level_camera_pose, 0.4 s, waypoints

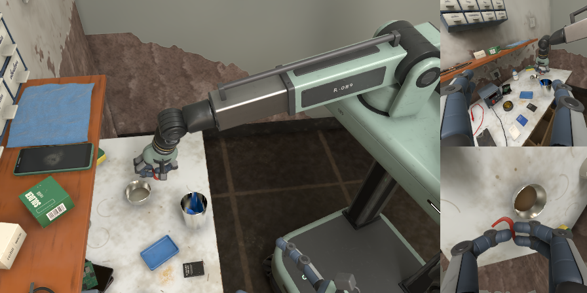R -180 828 615, -32 94 13, -93 -28 -24, 2, tips 0 -11 129, 12 7 131, -12 8 129. L 84 589 235, -83 9 55, 55 30 78, 126, tips 0 75 145, 12 -74 147, -12 -74 147. Camera 902, 1 76 65, 100 -1 0
R455707404468594513407472476002t500500500i500500500m500500500 L521647309417509555555530578126t500500500i500500500m500500500

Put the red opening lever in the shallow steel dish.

R442713398459589519420475446000t500504497i500496497m500499499
